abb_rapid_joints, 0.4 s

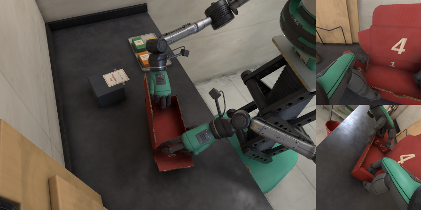R joints 50 12 -44 68 66 -75 -60, 526 11 23, 2 0 -100, -1 100 0, 7, tips 14 35 123, 23 57 124, 6 57 123, -10 43 54, -22 42 50. L joints 9 47 -31 117 -2 -50 100, 511 186 47, 42 -44 -79, -83 -54 -13, 96, tips 16 9 123, 23 -101 126, 7 -106 125, -10 -40 66, -22 -39 60. Torso joints 248. Base. Camera 631 571 743, -9 -61 -79, -99 15 0
T_ROB_R: MoveAbsJ [49.7,11.7,-43.6,68.5,66.0,-74.9,-59.6], vmax, fine, tool0;
T_ROB_R: g_MoveTo 7.4;
T_ROB_R: Set_thumb [14.4,34.6,123.2];
T_ROB_R: Set_index [22.7,57.1,124.1];
T_ROB_R: Set_middle [6.1,57.0,123.2];
T_ROB_R: Set_ring [-9.8,43.3,54.0];
T_ROB_R: Set_little [-21.9,41.7,50.5];
T_ROB_L: MoveAbsJ [9.2,47.1,-30.9,117.3,-2.1,-49.7,100.0], vmax, fine, tool0;
T_ROB_L: g_MoveTo 96.0;
T_ROB_L: Set_thumb [16.2,9.2,122.8];
T_ROB_L: Set_index [23.2,-101.2,125.5];
T_ROB_L: Set_middle [6.5,-106.2,125.1];
T_ROB_L: Set_ring [-10.1,-40.3,65.8];
T_ROB_L: Set_little [-21.7,-38.8,59.7];
Set_torso [248.1];
Set_base [0.0,0.0,0.0];

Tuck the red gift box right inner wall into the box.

T_ROB_R: MoveAbsJ [49.7,10.5,-43.9,64.6,66.2,-73.9,-61.5], vmax, fine, tool0;
T_ROB_R: g_MoveTo 0.0;
T_ROB_R: Set_thumb [16.4,42.8,121.1];
T_ROB_R: Set_index [22.6,56.6,124.0];
T_ROB_R: Set_middle [6.1,58.1,123.3];
T_ROB_R: Set_ring [-9.9,43.1,55.6];
T_ROB_R: Set_little [-21.5,41.7,50.7];
T_ROB_L: MoveAbsJ [10.2,46.8,-31.6,116.0,0.1,-50.1,99.2], vmax, fine, tool0;
T_ROB_L: g_MoveTo 82.9;
T_ROB_L: Set_thumb [18.1,8.2,122.7];
T_ROB_L: Set_index [18.1,-90.7,127.4];
T_ROB_L: Set_middle [6.6,-106.2,125.1];
T_ROB_L: Set_ring [-9.7,-40.2,65.5];
T_ROB_L: Set_little [-21.3,-39.0,59.5];
Set_torso [247.1];
Set_base [-0.1,-0.2,0.0];
